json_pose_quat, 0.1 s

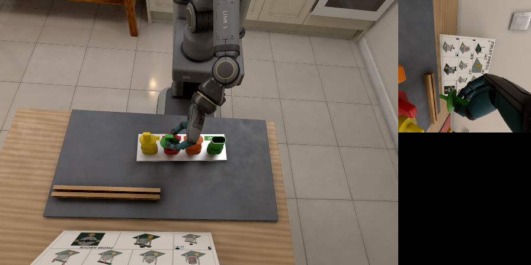R 550 -79 208, 8 -75 -66, 100 9 2, 8, tips 13 28 104, 20 49 105, 6 48 106. Base. Camera 805 -59 782, -44 8 -90, -2 100 10
{"arm": {"position": [0.550, -0.079, 0.208], "rotation": [0.310, 0.615, 0.672, -0.272], "gripper": 0.008, "thumb": [0.013, 0.028, 0.104], "index": [0.020, 0.049, 0.105], "middle": [0.006, 0.048, 0.106]}, "base": [0.000, 0.000, 0.000]}

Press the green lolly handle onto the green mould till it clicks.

{"arm": {"position": [0.522, -0.003, 0.211], "rotation": [0.308, 0.616, 0.672, -0.273], "gripper": 0.000, "thumb": [0.014, 0.037, 0.102], "index": [0.019, 0.045, 0.104], "middle": [0.005, 0.043, 0.104]}}
